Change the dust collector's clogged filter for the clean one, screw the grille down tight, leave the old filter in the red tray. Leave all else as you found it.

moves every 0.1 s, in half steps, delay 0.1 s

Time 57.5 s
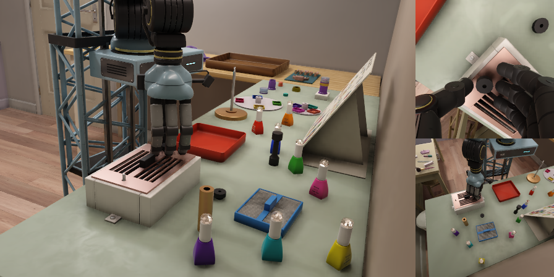C521 R482574440500600498508498400034t500470675i530527678m500527678r470527678e463406499

R500500500498600500500
R502500500498600500500
R500500502500602500500
R500500502500604500500
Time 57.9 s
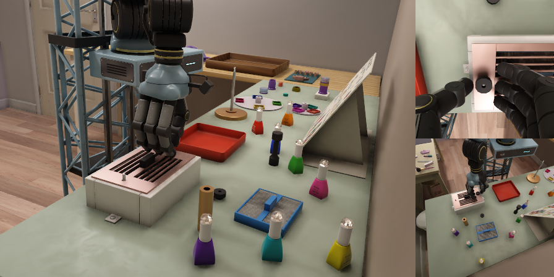C521 R481573440499600498437498422034t500470675i530527678m500527678r470527678e472406502

R500500500500604500500
R500500500500604500500
R498502500500604500500e539508507
R500502500500606500500
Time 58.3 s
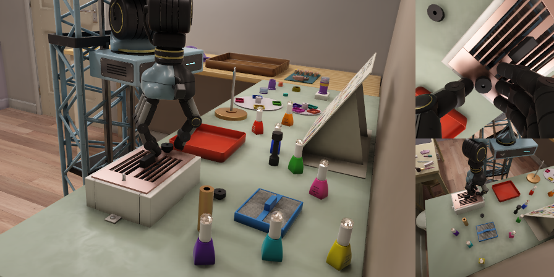C521 R481574440498600499401498490034t500470675i530527678m500527678r470527678e481407504

R500500500500606500500
R502500502502606500500
R500500500500606500500
R500500500500604500500
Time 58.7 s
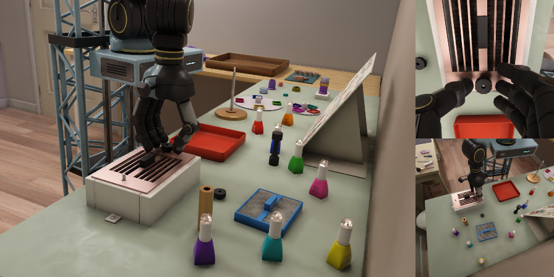C521 R481574441499600501424498564034t500470675i530527678m500527678r470527678e491410507

R500500500500604500500m500499500
R500500500500606500500t500503500i500497500m500496500r500496500e545518511
R500502498500606500500t500507500i500496500m500495500r500495500
R498502498500582500500t500509500i500496500m500495500
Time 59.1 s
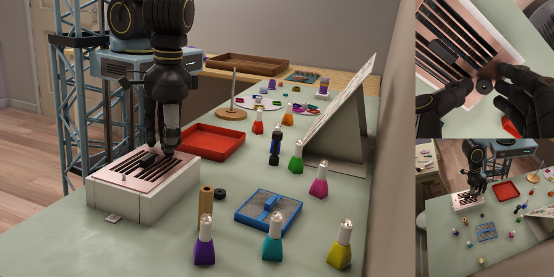C521 R481574440500600501492499600029t500472675i530525678m500524678r470524678e501414509

R500502498500540500500t500504500i500496500m500495500r500495500
Rt500504500i500496500m500499500r500495500
Rt500499500i500496500
Rt500504499i500499500m500496499r500500499
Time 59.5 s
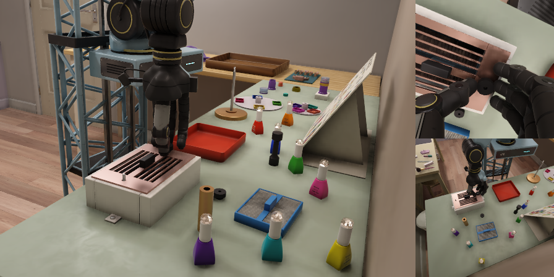C521 R481574440500600501510499599023t500477676i530520678m500523679r470519678e503415510

R500500500500476500500t500508497i500498499m500493498r500499499
R500500500500434500500t500512495i500497498m500491497r500497498
R502500498500404502500t500511496
R502498500500394502500t500511496i500497499m500491497r500496499
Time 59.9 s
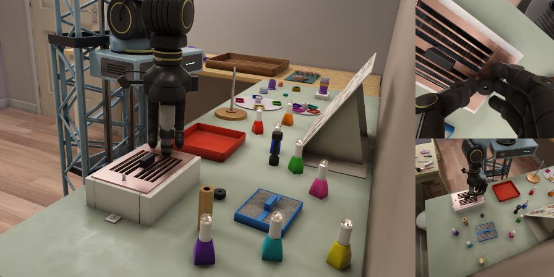C521 R481574440499600501469499595021t500479675i530517676m500523678r470517676e498413508

R502498502500392500500r500498500
R500498502500394500500t500510497
R500498504500394500500e447482488
R500498504500394500500
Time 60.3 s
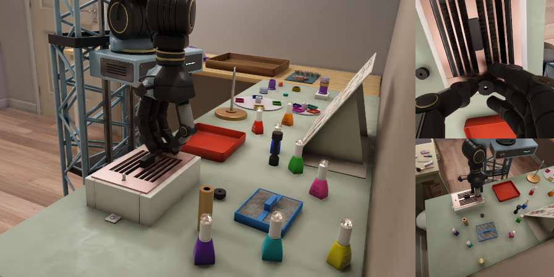C521 R482574440498600500410498544021t500479675i530516676m500523678r470515676e488409506

R500498504500394500500t500511496m500490497
R500498504500394500500
R497498506500394500500r500499500
R496500503502394500500
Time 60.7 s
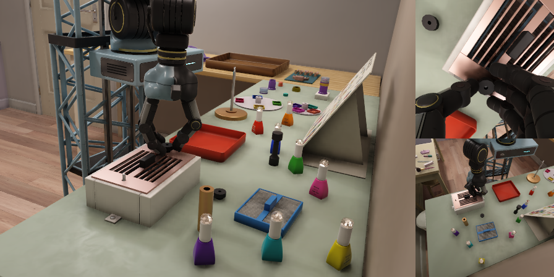C521 R482574440498600499406498466021t500479675i530515676m500523678r470515676e479407504

R496498503502394500500m500489497
R494498503500396500500
R494498503500398500500
R494498501500400500500
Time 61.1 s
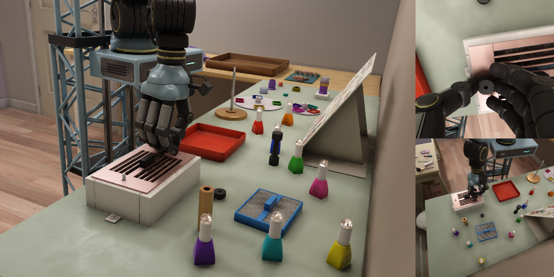C521 R482574441499600498458497409021t500479675i530515676m500523679r470514676e470406501

R494500501502400500500
R492498501500400500500e449498486
R494498499500400500500e447500486
R494498497500400500500
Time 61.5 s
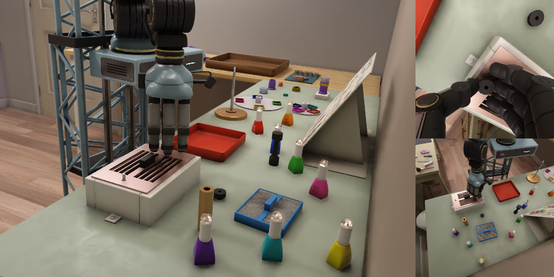C521 R482574441500600498531498405021t500479675i530515676m500523679r470514676e460405499

R494498497502398500500
R494498497502398500500
R495498495500400500500
R497498496500400500500
